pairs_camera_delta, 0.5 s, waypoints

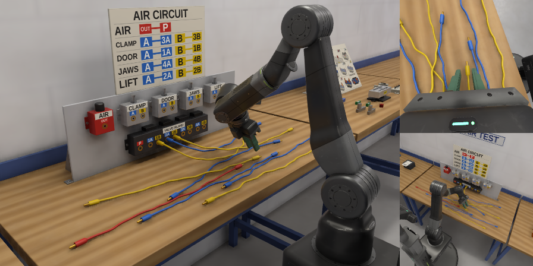R 189 46 1338, 42 72 56, 57 27 -78, 26. Base. Camera 555, -1 -94 -34

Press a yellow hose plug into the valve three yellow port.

position x=+1 y=+3 z=+0 rotation rx=-0.1 ry=+0.5 rz=+0.0 | base forward=+0 left=+0 turn_left=+0.0
